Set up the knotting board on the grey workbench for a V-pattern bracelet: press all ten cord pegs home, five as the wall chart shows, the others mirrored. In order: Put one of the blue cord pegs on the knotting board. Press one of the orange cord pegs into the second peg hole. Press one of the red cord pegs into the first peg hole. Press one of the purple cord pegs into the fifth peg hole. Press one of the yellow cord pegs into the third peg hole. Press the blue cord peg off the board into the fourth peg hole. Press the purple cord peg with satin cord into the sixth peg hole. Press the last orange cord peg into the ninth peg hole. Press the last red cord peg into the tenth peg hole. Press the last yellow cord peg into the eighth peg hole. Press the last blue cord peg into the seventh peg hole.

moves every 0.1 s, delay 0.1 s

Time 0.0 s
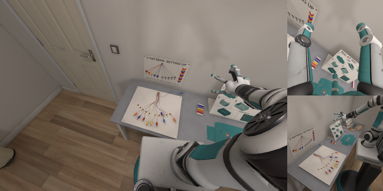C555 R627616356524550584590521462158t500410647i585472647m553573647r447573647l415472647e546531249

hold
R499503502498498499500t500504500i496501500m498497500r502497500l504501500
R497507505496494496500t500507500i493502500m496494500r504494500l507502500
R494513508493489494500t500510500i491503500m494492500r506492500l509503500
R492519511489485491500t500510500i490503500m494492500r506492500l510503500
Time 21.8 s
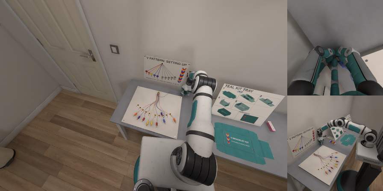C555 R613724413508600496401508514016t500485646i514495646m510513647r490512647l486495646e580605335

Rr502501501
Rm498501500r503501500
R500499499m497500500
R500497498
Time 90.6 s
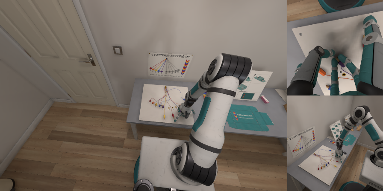C555 R590719350503600492468508594015t500487644i599468640m510512645r489512645l401468640e575563317

Rt500491502i510497493m503506501r497507501l490497493
R501496497t500487502i512496491m505509501r495509501l488496491
R500493497i510497492m505508501r495509501
R499487502i507498494r497505501l493498494
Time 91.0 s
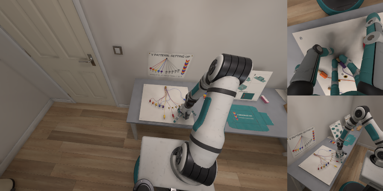C555 R591719348503600492469508595030t500477646i607465634m514518646r486518646l392465634e575562316

R498483508
R495486515499500500500t500499500l498499498
R493491520498500500500
R494495517
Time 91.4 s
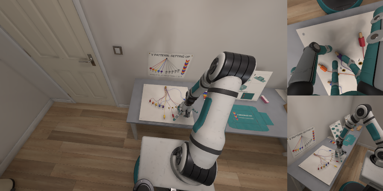C555 R589713353503600491469509595038t500473646i613464629m516522647r484522647l387464630e572560316

R497497510
R499498504500500500500
hold
hold
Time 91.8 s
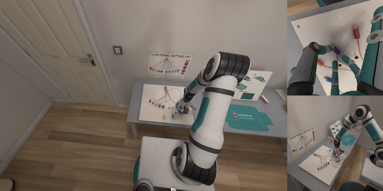C555 R588712357503599490469510594038t500473646i613464629m516522647r484522647l387463629e571561316

hold
R500501499500493500500
R500504499500488500500
R500507499500491500500
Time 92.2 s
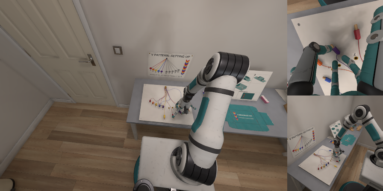C555 R588713357504599490460510591038t500473646i613464629m516522647r484522647l387463629e571561317

R501509499
R501511499
R500511499
R500508499
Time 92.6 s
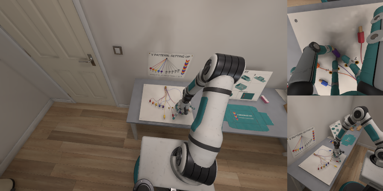C555 R588718357504599490458511590038t500473646i613464629m516522647r484522647l387463629e571564319

R500505499t500501500m499499500r501498500
R501502498t500504500m497496500r503496500
R501500497
R501500496t500505500m497496500r503496500
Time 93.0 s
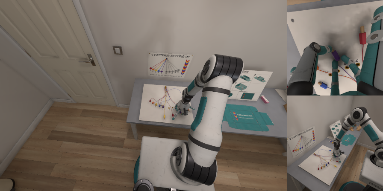C555 R588719357504599491458510590032t500476646i613464629m514520647r486519647l387463629e572565320

R502500496t500505500m497496500r503496500
R502500496t500501500m499499500r501499500
R501500496t500504498i497501503m497496498r503495498l501500501
R499500499t500505498i494502505m497496498r503494497l504501504
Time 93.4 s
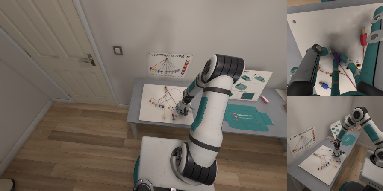C555 R588719356504599491458510590027t500479646i613464629m513517647r488519647l388463630e572565319

R498499502499500499500m497496498l505502504
R498496503494500497500t500501499i498501502m499499499r501498499l503501502
R499493502488500495500t500497501i503499497m501502501r499502501l498500498
R500492502486500493500t500495502i505498496m502504502r497504502l495498496
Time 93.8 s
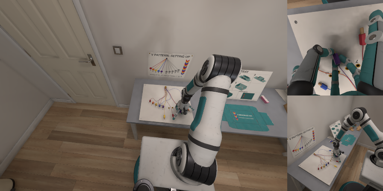C555 R588718357508598482458520589020t500482645i609465633m511514645r490514645l392465633e570567322

R500493501486500493500
R499494500486500493500
R500494501486500493500t500501500m499498500r501499500
R499495502486500493500t500505500m497495500r503496500
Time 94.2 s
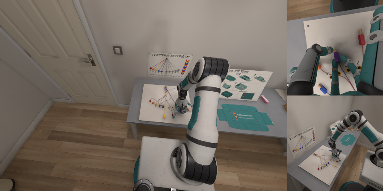C555 R588715357518590461462543582027t500478647i613463629m512517647r487517647l387463629e566572327

R498497503487500494500t500509500
R499500503491500496500t500505500m496495500r503496500
R499502503t500505500m496495500r503495500
Rt500504500r503495500
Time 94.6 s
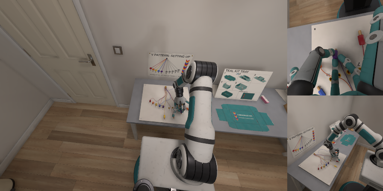C555 R587714358524583450465556575014t500485647i613463629m509512648r491513647l387463629e563579331

R500501500t500504498i499500501m498497498r502497498
R500500500t500507497i496501503m496495497r504495497l504501503
Rt500507497i495502505l505502505
Ri494502505m496495497l506502505
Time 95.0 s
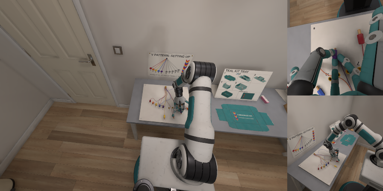C555 R587715359524583450465556575011t500487647i610464632m508511648r491512647l390464632e563580331

Ri494502505l506502505
R500498499501500500500t500509496m495493496r505493496
R497492500505501501500t500516490i496501503m491487491r510487491l505502503
R493485502509502502500t500524483i496501503m486481485r514481485l505502503
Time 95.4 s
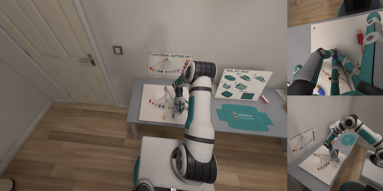C555 R586714359523585452465553577010t500488647i604466637m507510647r491512648l396466637e563577330

R487482504513504502500t500527481i495502504m485479483r516479483l506502504
R481483506516505503500t500526481i494502504m485479483l506502504
R478487507518505503500l507502504
R477491508518505503500i498501501l507502504
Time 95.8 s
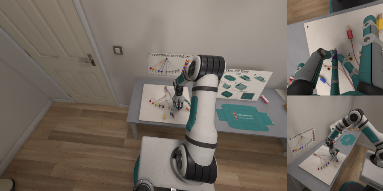C555 R578707362517594472469533589009t500489646i598468641m507510647r491511647l403469641e560565322

R476494508517506504500i497501501l506502503
R476497508516506505500i497501502l505502503
R478500508517506504500i496501502
R480502507516506504500i495501502
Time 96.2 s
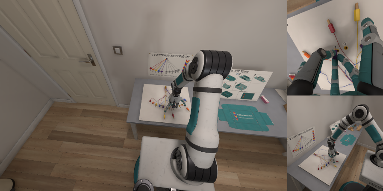C555 R568706367511599495476507597009t500489646i595469643m507510647r491511647l410471645e556558316

R485502504513505504500i497501501
R491502501509504503500i497501501
R496501500505502502500
hold
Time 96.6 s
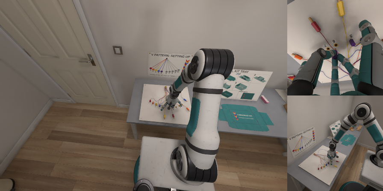C555 R563707369507599509482493598009t500489646i590470644m507510647r491511647l411471645e555556315

R501500499
hold
hold
hold
R501505498501500501500
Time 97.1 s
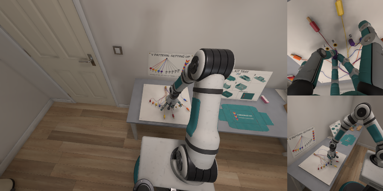C555 R563708369507599509482493598009t500489646i590471644m507510647r491511647l411471645e555556315

R501511497501500502500
R501512497501500502500
R501510499
R501507499
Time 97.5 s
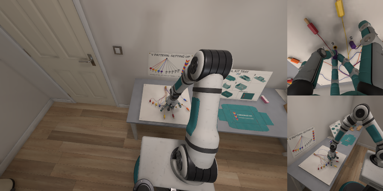C555 R563712369505599510482491598009t500489646i590471644m507510647r491511647l411471645e556559317

R501506499
R501506498
R501507498
R501508498
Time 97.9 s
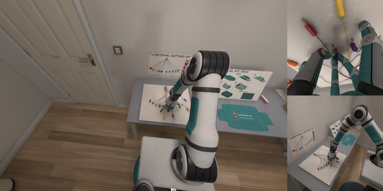C555 R563715369505599510482491598009t500490646i590471644m507510647r491511647l411471645e557561319

R500507498
R500508498
R501509498
hold
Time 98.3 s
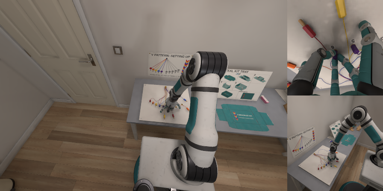C555 R563717369505599511482490598009t500490646i590471644m507510647r491511647l411471645e557562321

hold
R501504497t500521485i501500500m487482485r514482485l498499499
R501502497t500506493i510497495m495494493r506493492l489496494
R501501498t500489499i517495489m506508499r497505498l483494489
R501499498t500485501i515495490m509512500r494510500l484495490
